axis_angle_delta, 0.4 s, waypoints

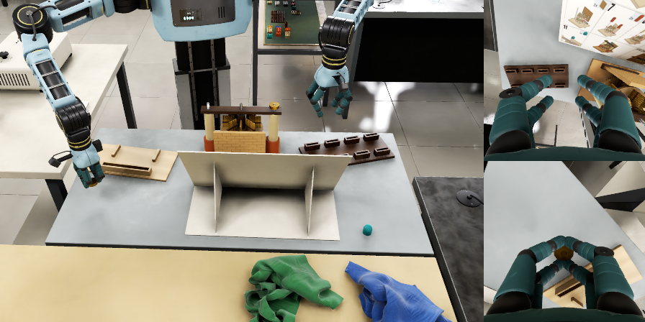R 448 -397 868, 0 0 -100, -89 -45 0, 0, tips 20 -5 129, 19 6 129, -19 1 128, -19 -4 129. L 506 276 1059, -1 0 -100, -1 -100 0, 35, tips 19 26 131, 19 -25 130, -19 -25 130, -19 25 130. Base. Camera 1461 -152 1754, -74 15 -65, 20 98 -1

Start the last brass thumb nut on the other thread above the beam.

right position: -1.5 6.6 4.7; rotation: 0.00 0.01 1.00 40.1; thumb: -0.1 0.8 -0.4; index: 0.0 -1.4 -0.7; middle: 0.0 -1.2 -0.8; ring: 0.0 1.5 -0.9
left position: -1.8 -2.6 -0.3; rotation: -0.01 0.02 1.00 39.5; gripper: 3.7; thumb: 0.0 0.1 0.0; index: 0.0 -0.2 0.0; middle: 0.0 -0.2 0.0; ring: 0.0 0.2 0.0
base: 0.0 0.0 0.0
